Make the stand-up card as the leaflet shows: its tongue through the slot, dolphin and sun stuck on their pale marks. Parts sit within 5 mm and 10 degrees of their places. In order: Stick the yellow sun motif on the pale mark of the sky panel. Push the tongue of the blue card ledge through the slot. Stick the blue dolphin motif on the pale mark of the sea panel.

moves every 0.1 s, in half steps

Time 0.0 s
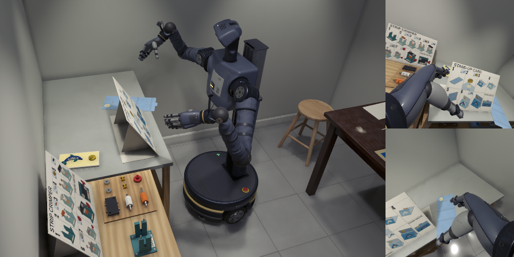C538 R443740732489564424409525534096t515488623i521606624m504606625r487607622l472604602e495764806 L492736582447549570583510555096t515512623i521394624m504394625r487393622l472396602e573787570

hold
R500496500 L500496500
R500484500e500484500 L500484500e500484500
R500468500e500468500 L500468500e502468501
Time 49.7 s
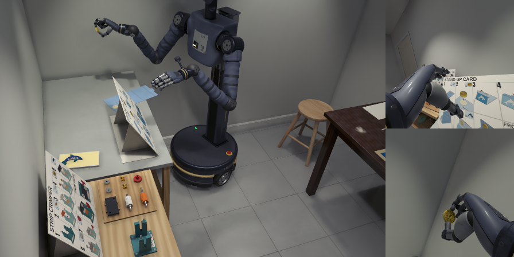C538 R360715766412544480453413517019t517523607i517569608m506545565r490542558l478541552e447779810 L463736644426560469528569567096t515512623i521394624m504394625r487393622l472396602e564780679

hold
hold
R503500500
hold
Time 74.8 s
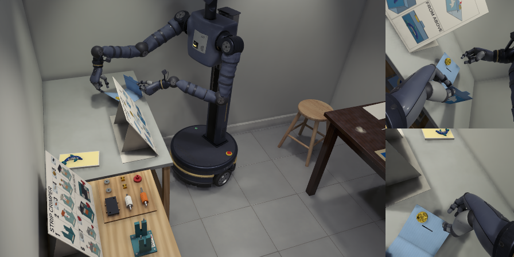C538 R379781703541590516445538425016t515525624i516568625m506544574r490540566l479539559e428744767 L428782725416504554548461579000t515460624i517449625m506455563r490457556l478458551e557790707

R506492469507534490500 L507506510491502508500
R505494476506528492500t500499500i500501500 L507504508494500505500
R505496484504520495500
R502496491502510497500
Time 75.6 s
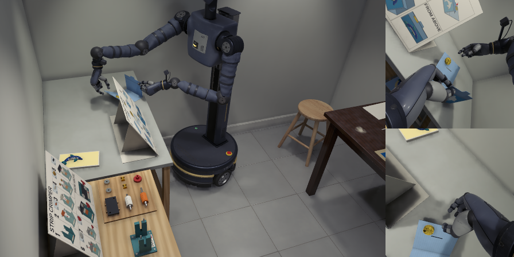C538 R380779697550586510433545441018t515523624i515570625m506543575r490540566l479539560e429739762 L429783727416503554550467580000t515460624i517449625m506455563r490457556l478458551e559791710

R507548520500504500500
R516558532500504500500
R524548538
R531538539500502500500
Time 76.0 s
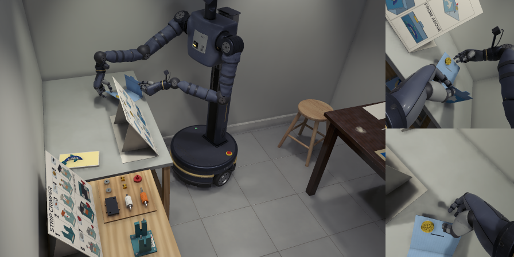C538 R383789703550586509431545443018t515523624i515570625m506543575r490540566l479539560e432751768 L429783727416503554550467580000t515460624i517449625m506455563r490457556l478458551e559791710

R529526532e512548544
R518514519
hold
hold
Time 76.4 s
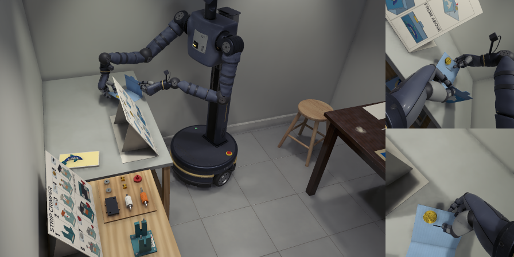C538 R387793708550586508431545444018t515523624i515570625m506543575r490540566l479539560e433758774 L429783727416503554550467580000t515460624i517449625m506455563r490457556l478458551e559791710

hold
R502494501t500503500i500496500
R502492504t500504500i500495500e493498510
R504490505t500504500i500495500e491498516
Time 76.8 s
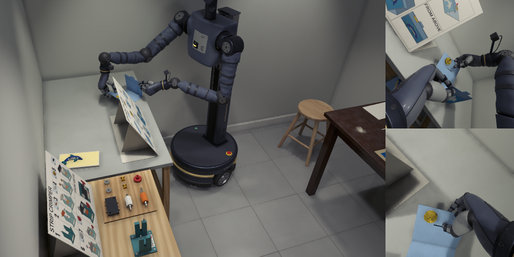C538 R388792708550586508431545444015t515526624i515567625m506543574r490540566l479539560e433758775 L429783727416503554550467580000t515460624i517449625m506455563r490457556l478458551e559791710

R504490505t500503500i500495500e492498514
R504490505t500503500i500495500
R506490505t500503500i500495500
R505490506t500503500i500495500
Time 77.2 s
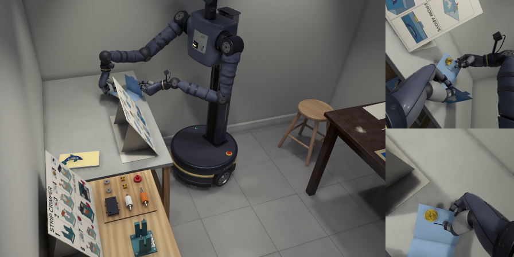C538 R389790709550586508431545443008t515529624i515562626m506543574r490540566l479539560e432758777 L429783727416503554550467580000t515460624i517449625m506455563r490457556l478458551e559791710

R505490506t500503500i501495500
R505490506t500503500i501494500
R505492506t500504500i501494500
R504494505t500504500i501494499
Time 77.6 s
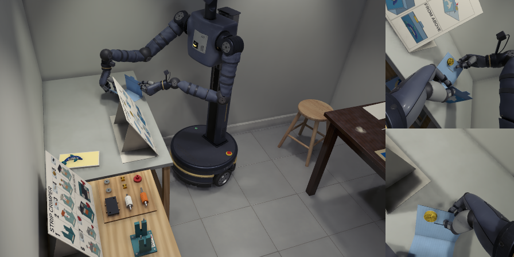C538 R390788710550586508431545443001t515533624i516555626m506543574r490540566l479539560e432759778 L429783727416503554550467580000t515460624i517449625m506455563r490457556l478458551e559791710

R505494504t500504500
R503494502t500504500
R503496502t500504500i500499500
Rt499500500i500501500
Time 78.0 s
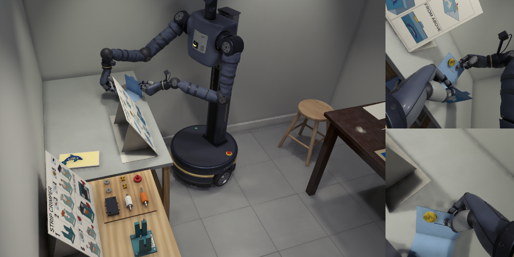C538 R390787711550586508431545444000t515537624i517552625m506543574r490540566l479539560e432759779 L429783727416503554550467580000t515460624i517449625m506455563r490457556l478458551e559791710

Rt500503499i500496499m500500499r500500499l500500499
Rt501507497i501491496m500500497r500500497l500500497
Rt501510497i501489496l501500497
Ri502491496m500500497r500500497 Lt502488495i502513495
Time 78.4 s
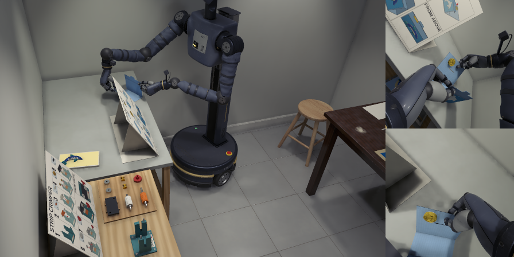C538 R390787711550586508431545443000t515538624i517551625m506543572r490540564l479539557e432759779 L429783727416503554550467580000t515460624i517449625m506455563r490457556l478458551e559791710

Rt501510497m500500497r500500497l501501498 L500502500506500495500t502485494i503516493
Rm500500497r500500497l501500498 L498504499514500488500e490496483
Ri501491497m500500497r500500497l500500498 L500504497520498483500t502483494i503517493
Rm500500497r500500497l500500498 L500504497523498480500i503516493
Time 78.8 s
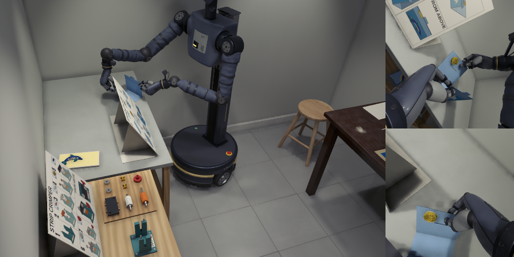C538 R390787711550586508431545443000t515539624i517551625m506544568r490540560l479540554e432759779 L429783726416504553546454576000t515460624i518450625m506455563r490457556l478458551e557791708

L498504499524498478500
Ri502490496m500500497r500501497l500501498 L498502499524498478500e481496486
L500502500526498479500
L500504500527498478500
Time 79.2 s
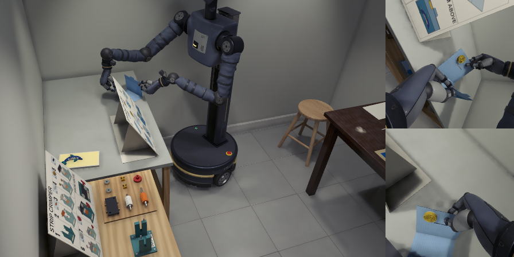C538 R390787711550586509431545443000t515539624i517551625m506544565r490541557l479541552e432759779 L429783726416506553537435566000t514461624i517450625m506455563r490457556l478458551e554790706

Rm500501498r499501499l500501499 L500504500527500478500t504482493
L500504500525500477500
L500504500525498477500e478494496
Rr500502499 L502504501525498477500
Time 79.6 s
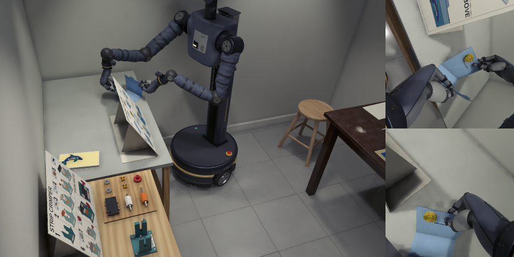C538 R390787711550586508431545443000t515539624i517551625m506545563r490542556l478541551e432759779 L429783727416509554525418552000t513461624i517451625m506455563r490457556l478458551e549789705

L502506501525498477500
L502506501524498478500t507482493i503514494
L500506500516500485500
hold
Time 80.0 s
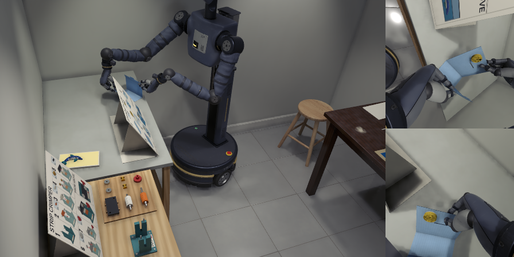C538 R390787711550586508431545443000t515539624i517551625m506545563r490543556l478542551e432759779 L429784727417511555514409539000t512462624i517451625m506455563r490457556l478458551e545788706

hold
L500508500497500500500
L500510500495500504500
L500512500t508481493i502512495
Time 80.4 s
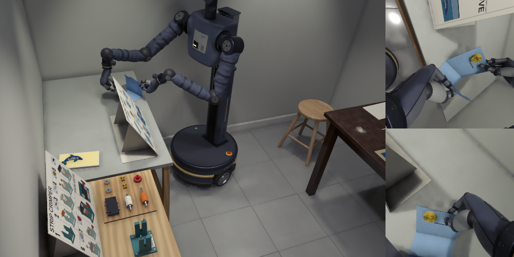C538 R390787711550586508431545443000t515539624i517551625m506545563r490543556l478542551e432759779 L429784727417510555516410541000t513463624i517452624m506455563r490457556l478458551e546788706

L502514501502498497500
L502516501507498490500
L502516501511500488500
L498512499509500492500
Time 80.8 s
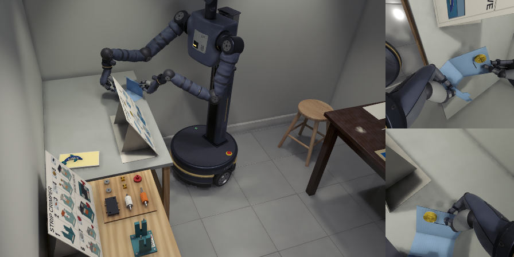C538 R390787711550586508431545443000t515539624i517551625m506545563r490543556l478542551e432759779 L429786727418511555512407535000t516463625i517452625m506455563r490457556l478458551e546788707

L500508497505500494500
hold
hold
L500504500512500491500e492498494
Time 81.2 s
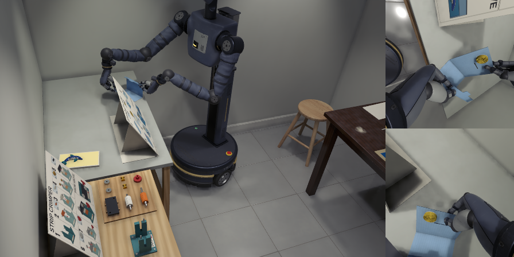C538 R390787711550586508431545443000t515539624i517551625m506545563r490543556l478542551e432759779 L429786727418511556509406533000t516463625i517452625m506455563r490457556l478458551e545788706

L502506501522500484500
L500506500526498479500
L500506500527498478500
L500506500527498478500e481490486
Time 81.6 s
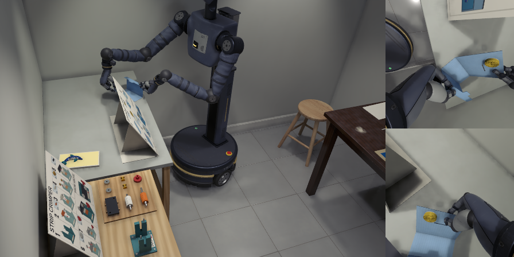C538 R390787711550586508431545443000t515539624i517551625m506545563r490543556l478542551e432759779 L430787728419512558496401514000t516462625i517451625m506455563r490457556l478458551e541787707

L500506500524498478500e482488471
L501506498524498478500
L502506501527498478500
L502506501527498478500e484490485
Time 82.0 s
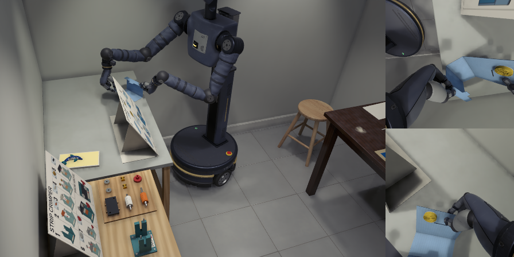C538 R390787711550586508431545443000t515539624i517551625m506545563r490543556l478542551e432759779 L430787728420513559480402495000t516462625i517451625m506455563r490457556l478458551e538785704

L502506501524498478500e485488471
L501506498524498478500
L501506498524498478500
L500504500515500486500
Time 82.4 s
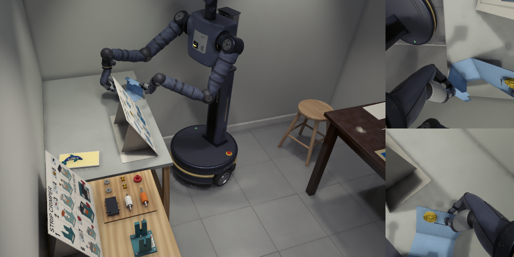C538 R390787711550586508431545444000t515539624i517551625m506545563r490543556l478542551e432759779 L430788729422514560466408478000t515462624i517451625m506455563r490457556l478458551e534783701

hold
L496502495494500505500
L494500491486500512500
L493498490482500514500
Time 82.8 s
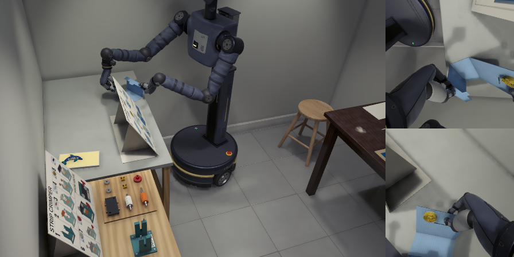C538 R390787711550586508431545443000t515539624i517551625m506545563r490543556l478542551e432759779 L430788728421514560471406483000t516462624i517451625m506455563r490457556l478458551e534783700

L491498488481500516500t505480492
L489496484481500516500
R500498503 L488498483482500514500
R507488510 L484500481485500514500
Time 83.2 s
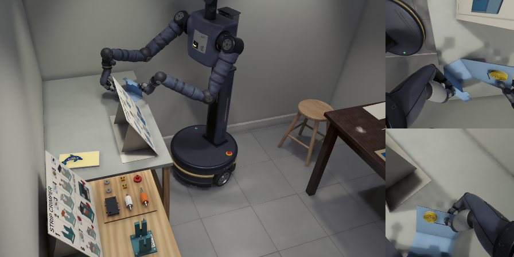C538 R391786712550586508431545443000t515539624i517551625m506545563r490543556l478542551e432759779 L427787725420514559481402497000t516461624i517450625m506455563r490457556l478458551e535783698

R516480519 L481502476490500510500
R522476527499500502500 L479506474499500502500
R524478528496500502500 L479508474506500495500
R519484522494500505500 L483508480509500492500
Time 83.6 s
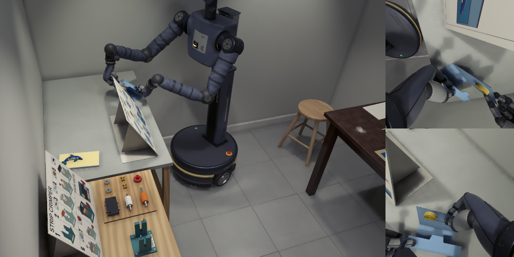C538 R395782717548587506430543443000t515539624i517550625m506545563r490543556l478542551e433763784 L423788719420513559481402496000t516461624i517450625m506455563r490457556l478458551e533781696

R514490515491500508500 L488506486508500493500
R510492513490500507500
R509494512491500506500
R507496508495500504500
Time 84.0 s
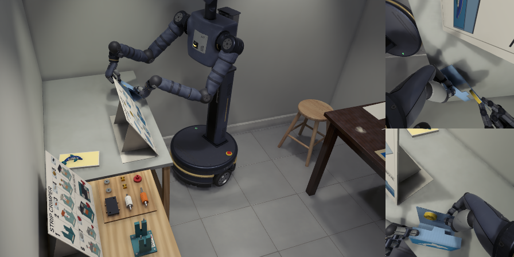C538 R397780719543590500428535440000t515539624i517550625m506545563r490543556l478542551e435767789 L422789718421514559479402494000t515460624i517450625m506455563r490457556l478458551e531780696

L500500500
R500500500500498500500
hold
hold
hold
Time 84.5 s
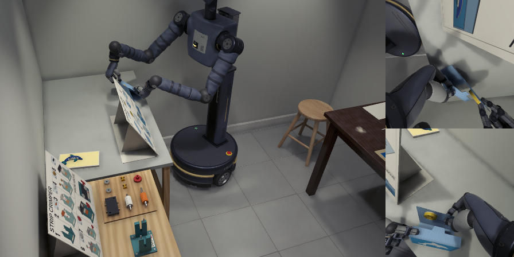C538 R397780719543590500428535439000t515539624i517550625m506545563r490543556l478542551e436767790 L422789718421514559479402494000t515460624i517450625m506455563r490457556l478458551e531780696

R505498504498500503500 L502498501499498502500
R508498506494500505500 L502498501496498502500
R508498509492500507500
R507498508494500505500
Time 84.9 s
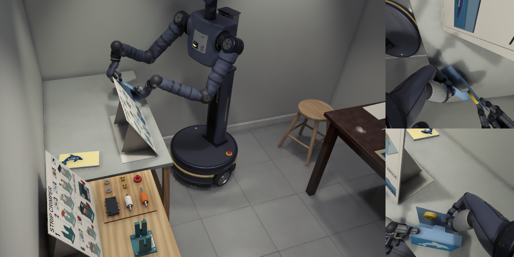C538 R398780720540592497427530438000t515539624i517550625m506545563r490543556l478542551e437769792 L422789718420514558480402495000t515460624i517450625m506455563r490457556l478458551e531781696

R507498508494500505500
R507500508494500505500
hold
hold
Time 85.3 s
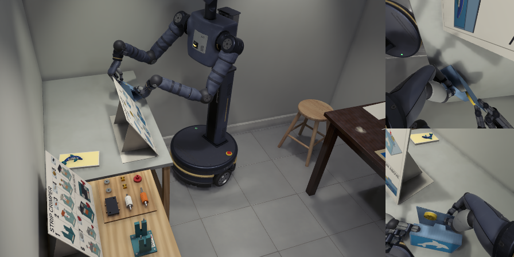C538 R399780722537593493426525437000t515539624i517550625m506545563r490543556l478542551e439772795 L422789718420514558480402495000t515460624i517450625m506455563r490457556l478458551e531781696

hold
hold
hold
R504498505496500502500 L500500500
R507498508494500505500
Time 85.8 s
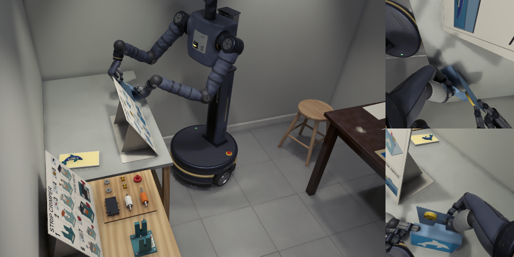C538 R399780722536593492426523437000t515539624i517550625m506545563r490543556l478542551e439772795 L422789718420514558480402495000t515460624i517450625m506455563r490457556l478458551e531781696

R507498508494500505500 L500500500503500500500
R507498508494500505500
R507498508494500505500 L500500500500500500500
R507498508494500505500 L500500500
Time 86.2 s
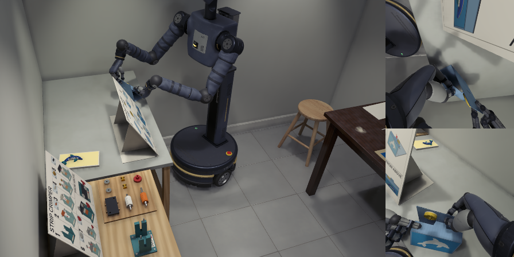C538 R400779724533594487425517436000t515539624i517550625m506545563r490543556l478542551e442774799 L422789718420514559480402495000t515460624i517450625m506455563r490457556l478458551e531781696

R507498508492500507500
R508498509492500507500
R510498507494500505500
R508498506494500505500
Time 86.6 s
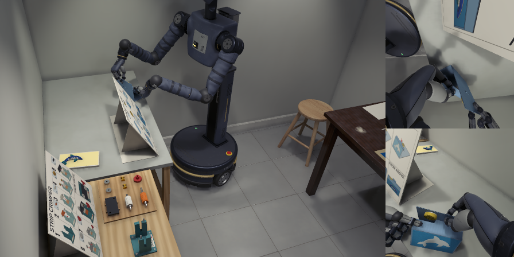C538 R402779725528594482424511435000t515539624i517550625m506545563r490543556l478542551e444777802 L422789718420514559480402495000t515460624i517450625m506455563r490457556l478458551e531781696

R507498508494500505500
R507498508494500505500
R507500508494500505500
R507500508495500506500
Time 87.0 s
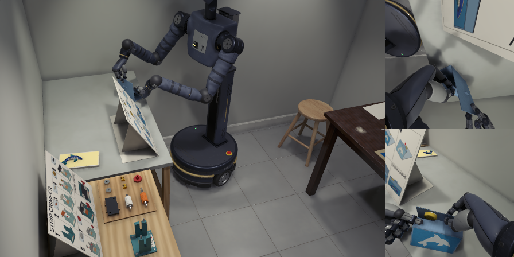C538 R403779726525594478424504435000t515539624i517550625m506545563r490543556l478542551e447779805 L422789718420514559480402495000t515460624i517450625m506455563r490457556l478458551e531781696

R507500508495500506500
R508500509494500505500
R508500509492500507500
R507500508492500507500
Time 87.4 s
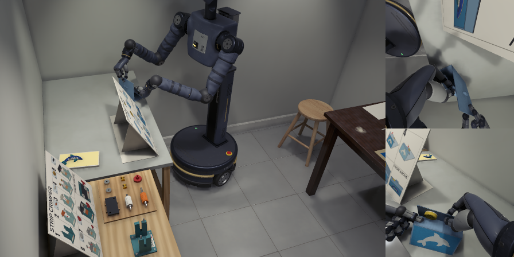C538 R404779728520594473424497435000t515539624i517550625m506545563r490543556l478542551e450781809 L422789718420514559480402495000t515460624i517449625m506455563r490457556l478458551e531781696

R507500508494500505500
R507500508495500504500
hold
hold
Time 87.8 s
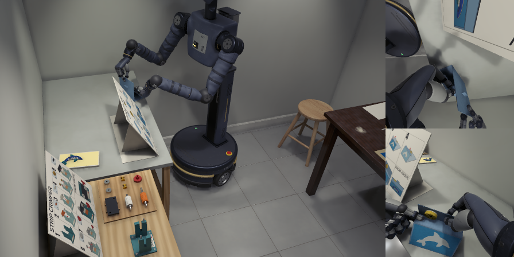C538 R405778729518594470424494435000t515539624i517550625m506545563r490543556l478542551e453782811 L422789718420514559480402495000t515460624i517449625m506455563r490457556l478458551e531781696

hold
Rt501505498i500495498 L500500497496504502500t502491497i501508497
Rt500499500i500499500 L500500497492508507500t500501500i500501500e502496487
Rt500499500i500501500 L500500497491508508500t500502500i500499500
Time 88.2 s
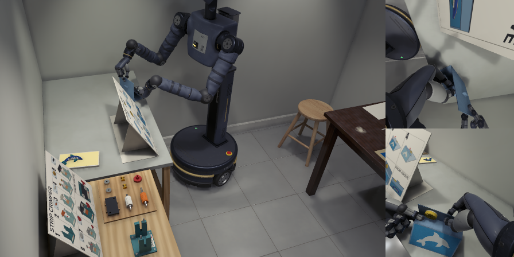C538 R405778729518594470424494435000t515537624i517551625m506545563r490543556l478542551e453782811 L422789718422513561482402499000t515462624i517449626m506455563r490457556l478458551e531780695

Rt500498500i500503500 L501498498491508508500t501502500i500497500
R502500501499500502500t500497500i500504500 L501498498491508508500t501503500i500496500
R502494501t500492500i499511500m500500502r500499502l500499502 L504498495492508507500t501507500i499490500m500500502r500501502l500501501
R500470500t500494500m500497504r500497503l500499504 L521496479495506504500t500508500i499489500m500501505r500504504l501503503
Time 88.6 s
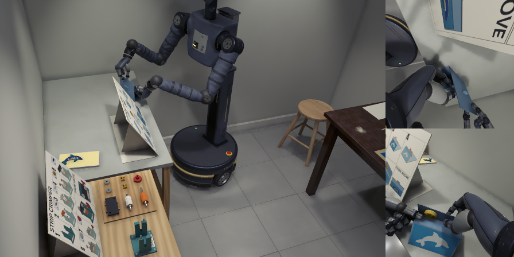C538 R405778729517594470424493435005t515532624i517559625m506544564r490542557l478541552e453782812 L423789717425513565488401506003t515467624i516442625m506455564r490457557l478459551e532780693

R498444499i498508500m500499507r500499505l500499503 L541492463t500505500i499492500m500501504r500501505l500501504
R501438498m500500504r500499503l501498503 L547492458i499496500m500501507r500501503l500501503e546500459
R503446500m500500503r500500502l501498503 L542492464r500499504l500499504e542494451
R500466500m500500502r500500502l501499503 L525496477m500500505l501501504e527494465
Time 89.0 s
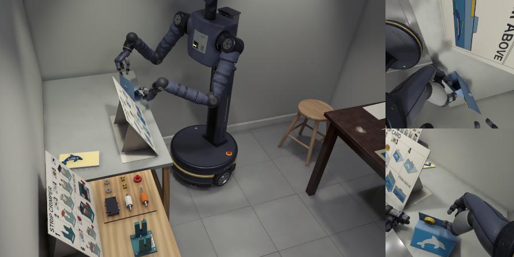C538 R405766729517594470424493435009t515530624i515564625m506543570r490541561l479539557e447779808 L432787709425514565488401506009t515471624i515435625m506457572r490459562l478460556e540780685

R500484500m500500502r500500502 L509498492r500499503l501501504e512498487
Rm500500502r500500502l500500502 Lr500500502
Rm500500502r500500502
R500500500m500500502r500500502 Lm500500501r500501501
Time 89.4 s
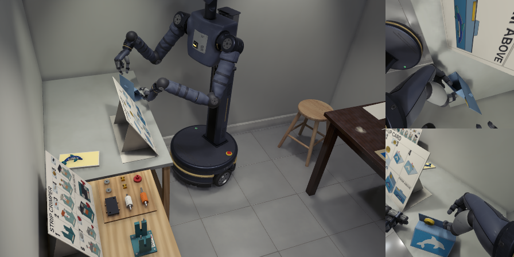C538 R405765729517594470424493435009t515530624i515564625m507543572r490541564l478538559e446778807 L432787709425513565488401506009t515471624i515435625m507457574r490459565l479461559e542779684

Rr500500502
R497498500m500501502 L501498498497500500500r500501501
R488484509500508503500 L503488490489502502500
R478468519500518507500 L501476478480504500500
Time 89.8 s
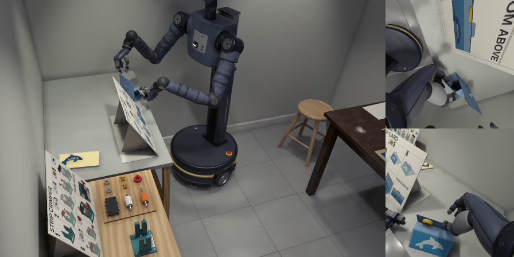C538 R403763730515594469422492438009t515530624i515564625m507543574r490541565l478538559e445777807 L433785707426517565488401512009t515471624i515435625m507457574r490460566l479461560e541779683

R468452526496526512500 L503466467470506500500
R459444531496532515500 L505460464464506498500
R456438535496534515500 L505458461460508497500
R456436535496536515500 L505456461460508497500
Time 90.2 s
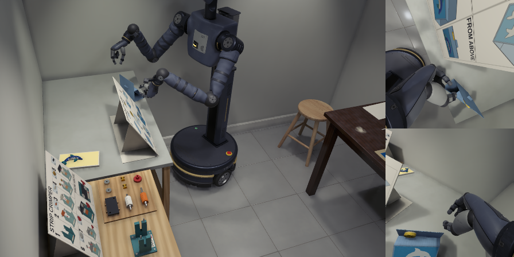C538 R394751737497593465411482458009t515530624i515564625m507543574r490541565l478538559e441774807 L434778699429535562488408538009t515471624i515435625m507457574r490460566l479461560e538772675

R455436533498536516500 L505458461461508498500
R455436533498536516500 L505458461460508500500
R455436533497536518500 L505458461460508500500
R456436535497536518500 L505456461461508498500
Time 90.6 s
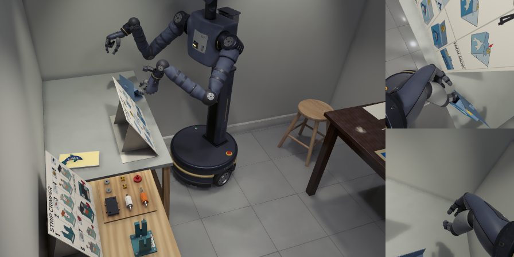C538 R383737744477591466406470484009t515530624i515564625m507543574r490541565l478538559e435769805 L435770690433553553490424564009t515471624i515435625m507457574r490460566l479461560e534764667

R455436533496536515500 L505458464461508498500
R455436533496536515500 L505458464460508497500
R454438531498536516500 L505458464460508497500e487452468
R456438532498536516500 L505458464461508498500
